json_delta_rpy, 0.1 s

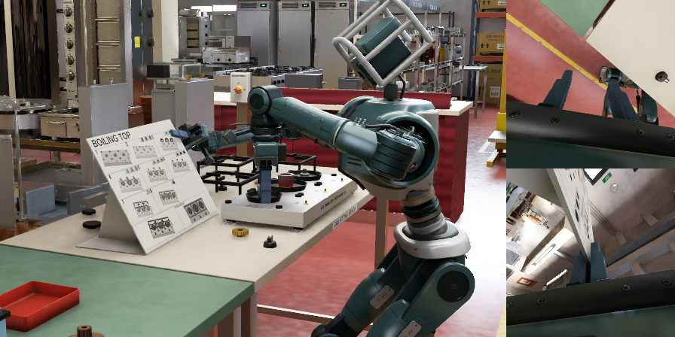R 628 -249 1062, 51 82 25, -80 34 50, 3. L 384 363 1012, 0 0 -100, 0 -100 0, 53. Base. Camera 477 1924 1362, -4 -98 -18, -100 4 0

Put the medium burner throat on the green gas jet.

{"right": {"position": {"x": -0.4, "y": 0.3, "z": 5.8}, "grip": 0.00}}
